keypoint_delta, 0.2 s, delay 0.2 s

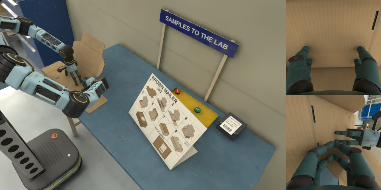R -319 903 909, -60 58 56, -42 -82 39, 0, tips 19 -4 131, 19 7 131, -19 5 130, -19 -6 131. L -435 942 1006, 0 100 0, -71 0 71, 112, tips 19 66 131, 19 -66 131, -19 -66 131, -19 66 132. Base. Camera 956, 4 73 68, 100 -6 0

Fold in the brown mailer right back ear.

R489505517499499500499499500t500502499i500495498m500497499r500503498 L499507501507500492491499507t499497501i500504502m500502501r500496500 B500500500
